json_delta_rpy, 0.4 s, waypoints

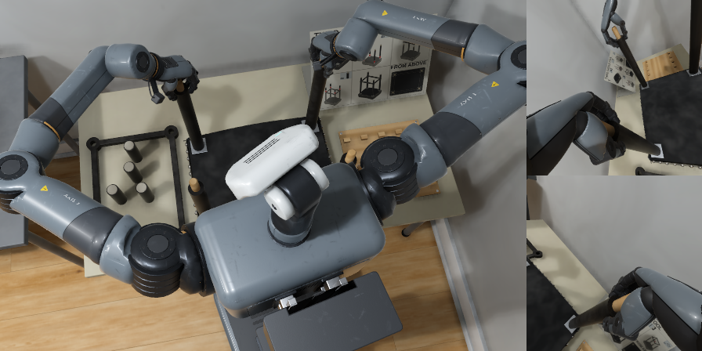R 485 -292 463, -12 -1 -99, 99 2 -12, 30, tips 16 24 123, 26 71 125, 6 70 124, -14 64 121. L 549 73 463, -3 9 -100, -33 94 10, 30, tips 16 -24 123, 26 -70 125, 6 -72 125, -14 -65 121. Base. Camera -111 105 1550, 32 -12 -94, -37 -93 0

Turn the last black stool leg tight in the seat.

{"right": {"position": {"x": -0.2, "y": 1.0, "z": 0.7}, "rotation": {"roll": -0.5, "pitch": -0.2, "yaw": -29.2}, "grip": 0.16, "thumb": {"thumb_x": 4.1, "thumb_y": 22.8, "thumb_z": -6.0}, "index": {"index_x": -1.0, "index_y": -15.3, "index_z": -3.7}, "middle": {"middle_x": 0.0, "middle_y": -6.9, "middle_z": -1.9}, "ring": {"ring_x": 0.5, "ring_y": 0.0, "ring_z": 0.0}}, "left": {"position": {"x": 0.1, "y": 1.2, "z": 0.9}, "rotation": {"roll": 0.7, "pitch": -0.1, "yaw": -37.4}, "grip": 0.16, "thumb": {"thumb_x": 2.9, "thumb_y": -22.1, "thumb_z": -6.1}, "index": {"index_x": -1.0, "index_y": 13.9, "index_z": -3.4}, "middle": {"middle_x": 0.0, "middle_y": 7.4, "middle_z": -2.1}, "ring": {"ring_x": 0.1, "ring_y": -0.6, "ring_z": 0.0}}, "base": {"forward": 0.1, "left": 0.0, "turn_left": 0.0}}
